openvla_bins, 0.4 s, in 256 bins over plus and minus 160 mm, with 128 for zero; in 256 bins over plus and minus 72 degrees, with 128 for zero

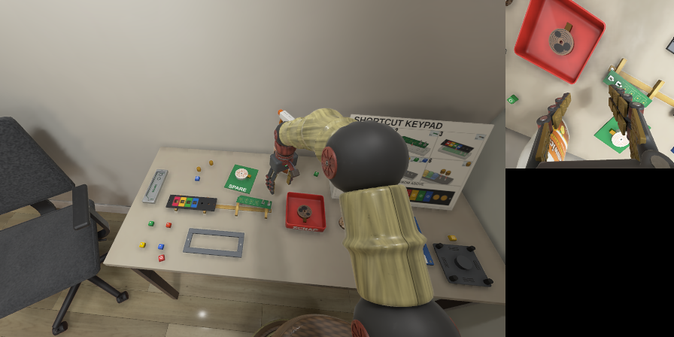R 113 66 942, 1 64 77, -90 33 -27, 74. Base. Camera 877, 0 -64 -77

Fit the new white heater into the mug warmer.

54 87 160 128 103 97 144 128 128 128
